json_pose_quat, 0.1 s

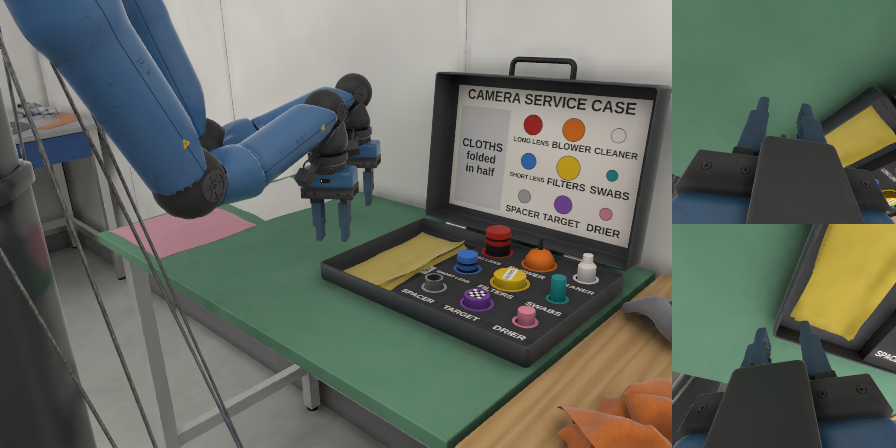R 397 147 84, 0 0 -100, 92 -38 0, 36. L 473 332 83, 0 -1 -100, 92 -38 0, 35. Base. Camera 299 -880 498, 9 93 -36, 99 -12 -6
{"right": {"position": [0.397, 0.147, 0.084], "rotation": [0.001, 0.831, 0.556, 0.002], "gripper": 0.036}, "left": {"position": [0.473, 0.332, 0.083], "rotation": [0.002, 0.831, 0.556, -0.004], "gripper": 0.035}, "base": [0.000, 0.000, 0.000]}

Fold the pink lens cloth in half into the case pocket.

{"right": {"position": [0.389, 0.158, 0.080], "rotation": [-0.001, 0.797, 0.604, 0.001]}, "left": {"position": [0.442, 0.350, 0.079], "rotation": [0.000, 0.797, 0.604, 0.000]}}
